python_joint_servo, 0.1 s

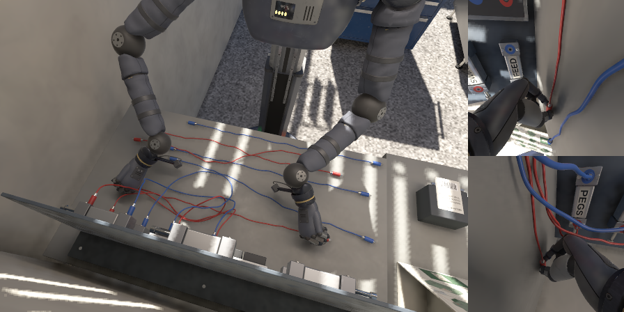R joints 35 49 -76 79 -12 -63 52, 537 -459 12, 7 -77 -64, 100 9 1, 0, tips 13 36 125, 15 59 126, 7 44 66, -10 40 59, -21 40 54. L joints 18 11 -43 76 -40 -73 26, 551 225 12, 10 76 -64, -99 13 0, 1, tips 15 -35 124, 16 -58 126, 7 -44 68, -10 -40 60, -21 -40 55. Torso joints 865. Base. Camera 780 11 848, -46 -13 -88, -24 97 -1
right.servo_j([0.609, 0.859, -1.328, 1.386, -0.209, -1.095, 0.904])
right.gripper.move(0.000)
right.move_thumb(0.013, 0.036, 0.125)
right.move_index(0.015, 0.059, 0.126)
right.move_middle(0.007, 0.044, 0.066)
right.move_ring(-0.010, 0.040, 0.059)
right.move_little(-0.021, 0.040, 0.054)
left.servo_j([0.307, 0.199, -0.744, 1.325, -0.697, -1.279, 0.448])
left.gripper.move(0.001)
left.move_thumb(0.015, -0.035, 0.124)
left.move_index(0.016, -0.058, 0.126)
left.move_middle(0.007, -0.044, 0.068)
left.move_ring(-0.010, -0.040, 0.060)
left.move_little(-0.021, -0.040, 0.055)
torso.move(0.865)
base.move(0.000, 0.000, 0.000)

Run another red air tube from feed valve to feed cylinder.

right.servo_j([0.609, 0.873, -1.326, 1.413, -0.198, -1.107, 0.895])
right.move_thumb(0.017, 0.056, 0.118)
right.move_index(0.019, 0.037, 0.118)
right.move_middle(0.007, 0.044, 0.064)
right.move_ring(-0.010, 0.041, 0.057)
right.move_little(-0.021, 0.040, 0.053)
left.servo_j([0.302, 0.205, -0.741, 1.350, -0.690, -1.291, 0.433])
left.gripper.move(0.000)
left.move_thumb(0.017, -0.052, 0.118)
left.move_index(0.019, -0.041, 0.119)
left.move_middle(0.007, -0.044, 0.065)
left.move_ring(-0.010, -0.041, 0.058)
left.move_little(-0.021, -0.040, 0.054)
